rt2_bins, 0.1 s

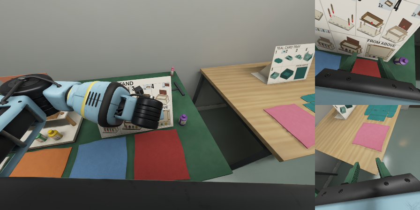R 350 -624 1038, 50 -51 -70, -72 -70 0, 48. L 445 54 989, 57 11 -81, 19 -98 -1, 61. Base. Camera 161 0 1372, 67 2 -74, 2 -100 0

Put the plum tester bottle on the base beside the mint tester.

0 128 128 128 128 128 128 144 128 128 128 128 128 128 114 129 118 127
